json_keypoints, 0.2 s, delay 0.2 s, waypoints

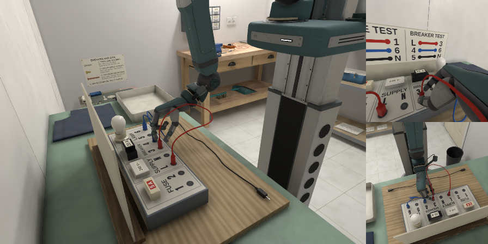R 534 28 105, 44 44 -79, 79 -60 11, 7, tips 15 31 124, 15 63 125, 7 43 73. Camera 697 591 461, -34 -81 -47, -91 41 -5
{"arm": {"points": [481.4, -23.8, 198.9, 523.1, 36.7, 103.1, 544.9, 20.2, 106.1], "thumb": [15.1, 30.9, 124.1], "index": [15.2, 63.4, 125.2], "middle": [6.7, 43.3, 73.0]}}

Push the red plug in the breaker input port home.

{"arm": {"points": [469.3, -36.3, 236.9, 509.5, 24.9, 140.6, 533.7, 6.6, 143.9], "thumb": [15.1, 28.9, 124.1], "index": [14.7, 65.7, 125.6], "middle": [5.5, 43.4, 74.5]}}
